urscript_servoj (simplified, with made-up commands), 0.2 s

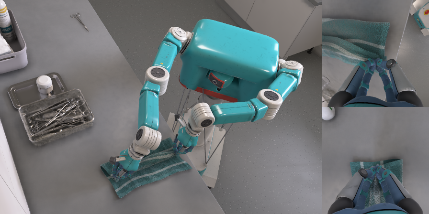R joints 100 27 -73 22 -115 81 14, 733 -305 947, 37 -35 -86, -93 -10 -36, 0, tips 0 -3 123, 5 0 126, 0 9 124, -8 0 123. L joints 111 7 -75 43 -84 79 -117, 561 -115 951, 22 -19 -96, -97 -8 -21, 0, tips 0 8 123, 5 0 125, 0 -6 125, -10 0 123. Torso joints 320. Camera 1190 -159 2030, -60 -6 -80, -27 95 13
right: servoj([1.7378, 0.4654, -1.2661, 0.3864, -2.0056, 1.4171, 0.2507])
right: rq_move(255)
right: set_thumb([0.000, -0.003, 0.123])
right: set_index([0.005, 0.000, 0.126])
right: set_middle([0.000, 0.009, 0.124])
right: set_ring([-0.008, 0.000, 0.123])
left: servoj([1.9439, 0.1146, -1.3104, 0.7486, -1.4583, 1.3806, -2.0383])
left: rq_move(254)
left: set_thumb([0.000, 0.008, 0.123])
left: set_index([0.005, 0.000, 0.125])
left: set_middle([0.000, -0.006, 0.125])
left: set_ring([-0.010, 0.000, 0.123])
set_torso([0.320])

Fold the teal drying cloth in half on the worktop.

right: servoj([1.7378, 0.4660, -1.2661, 0.3880, -2.0057, 1.4177, 0.2516])
right: set_thumb([0.000, 0.025, 0.099])
right: set_index([-0.036, 0.000, 0.084])
right: set_middle([0.000, -0.030, 0.087])
right: set_ring([0.030, 0.000, 0.087])
left: servoj([1.9443, 0.1150, -1.3101, 0.7447, -1.4579, 1.3816, -2.0424])
left: rq_move(255)
left: set_thumb([0.000, -0.020, 0.101])
left: set_index([-0.032, 0.000, 0.085])
left: set_middle([0.000, 0.033, 0.084])
left: set_ring([0.028, 0.000, 0.089])
